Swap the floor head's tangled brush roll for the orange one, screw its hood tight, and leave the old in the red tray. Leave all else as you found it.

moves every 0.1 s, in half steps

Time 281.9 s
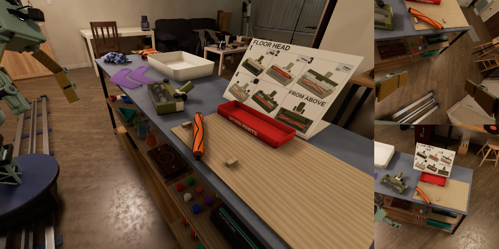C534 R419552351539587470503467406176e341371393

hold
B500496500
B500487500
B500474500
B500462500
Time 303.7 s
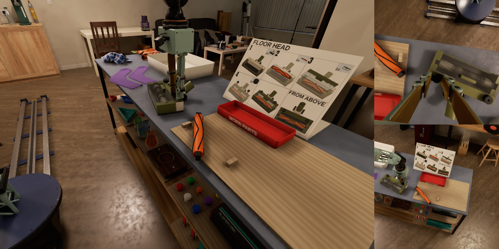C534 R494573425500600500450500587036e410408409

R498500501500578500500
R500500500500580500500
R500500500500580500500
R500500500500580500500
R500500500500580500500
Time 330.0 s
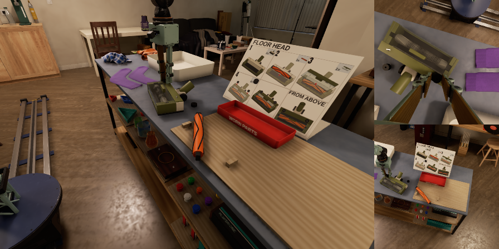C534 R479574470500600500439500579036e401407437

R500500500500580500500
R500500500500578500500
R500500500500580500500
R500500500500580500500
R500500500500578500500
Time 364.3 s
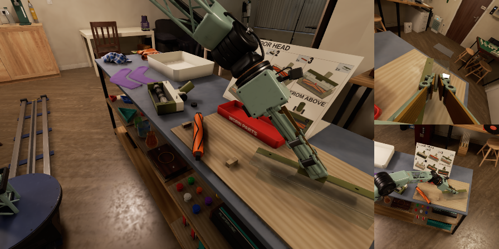C534 R578572319553564444446475420011e433458373

R501536504
R497520505
R499514502502500499519
hold
R500502500
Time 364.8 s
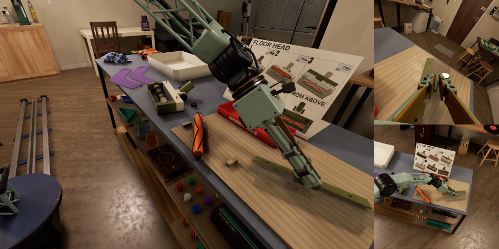C534 R578580319554563444446475420023e434462374

hold
hold
hold
hold
hold
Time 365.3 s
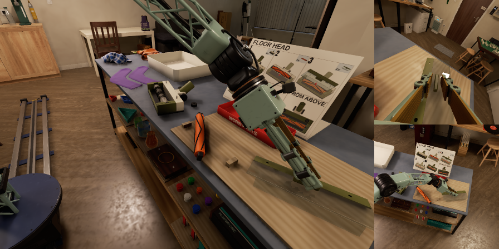C534 R578580319554563444446475420030e434462374

R503482503
R503464510500500500513
R493446527502502499500
R479442545504506499500
R457458563508512498500
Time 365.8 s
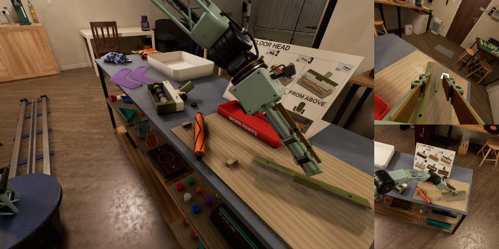C534 R577570325554563444444477420043e432453377

R435486575512516499500
R426500581513518501500
R424500582513520501500
R424502582511520503500
R422502580511520503500
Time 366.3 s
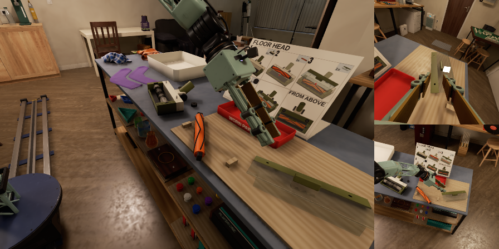C534 R557568347548567444433488427043e426435391

R424500580511520501500
R422502582508520500500
R422504582508518500500
R424502582508518500500
R424500580508518500500
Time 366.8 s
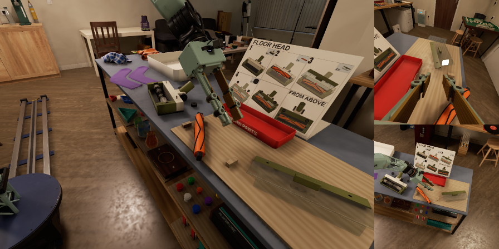C534 R537567369543570443422497437043e419424406

R424502582506518498500
R424500580506518498500
R424502582506518498500
R424502582503518497500
R424502582503516497500
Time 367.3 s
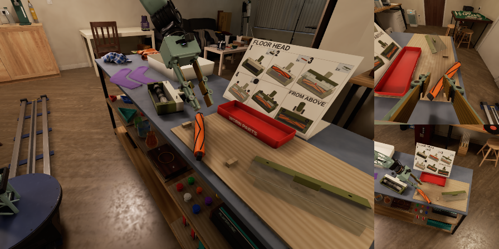C534 R516567392539570441414505449043e411416422

R426502579503514495500
R426500579503514495500
R425502584503514495500
R424502582502514493500
R424502582502512493500
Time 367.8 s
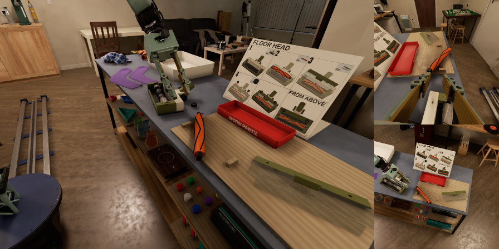C534 R498567412539569439410513457043e402411440

R426502581502512493500
R426502581502512491500
R424500582504510491500
R428500581503510489500
R432500573502510491500
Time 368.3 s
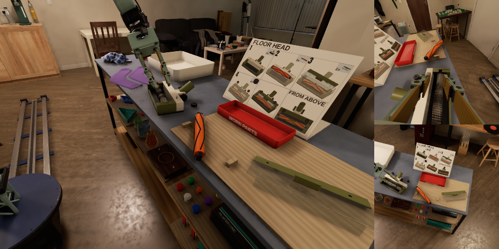C534 R476567436542566438409526467043e391409458

R451504556500506494500
R469502533501504498500
R485504514
R495502505501502502500
hold
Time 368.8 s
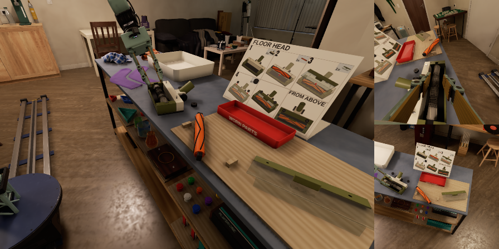C534 R468567445542565437409529469043e386409465

hold
hold
hold
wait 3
R504514499
R508530500
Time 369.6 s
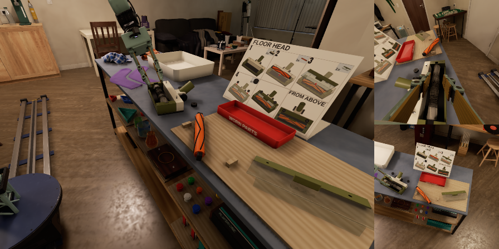C534 R468568445542565437409529470043e387410466

R513544503
R514548505499498498500
R514548505
R509538504
R507524504
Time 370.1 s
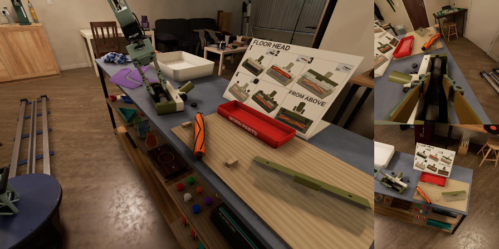C534 R472580446542564436409529469043e392421469

R505514503
hold
R500502500
hold
R500500500500500500477
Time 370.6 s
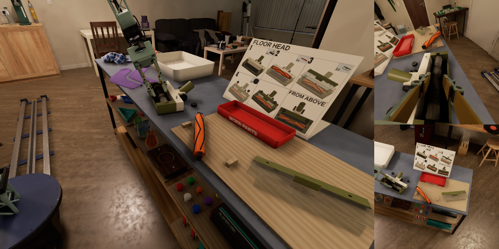C534 R472582446543565437410529469043e393422469

hold
hold
hold
hold
hold
